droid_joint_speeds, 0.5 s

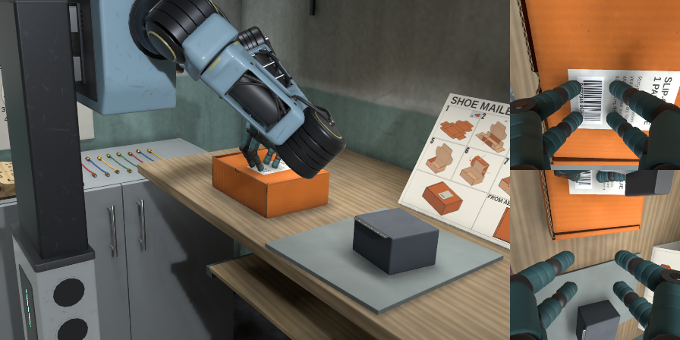R joints 38 31 -59 136 31 -113 73, 380 -86 1061, 41 0 -91, 91 -1 41, 38, tips 18 -27 131, 19 27 131, -19 27 131, -19 -27 131. L joints 66 24 -86 99 67 -88 -105, 416 35 968, 1 0 -100, 100 -1 1, 26, tips 19 21 131, 19 -21 131, -19 -21 131, -19 20 131. Torso joints 830. Base. Camera -339 -1060 1376, 53 79 -31, 83 -55 1

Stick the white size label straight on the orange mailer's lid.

[0.00, 0.00, 0.00, 0.00, 0.00, 0.00, 0.00, 0.66, 0.000, 0.000, 0.000, 0.000, 0.000, 0.000, 0.000, 0.000, 0.000, 0.000, 0.000, 0.000, 0.13, 0.03, 0.08, 0.12, 0.15, -0.14, 0.05, 0.76, 0.000, 0.000, 0.000, 0.000, 0.000, 0.000, 0.000, 0.000, 0.000, 0.000, 0.000, 0.000, 0.001, 0.000, 0.000, 0.000]
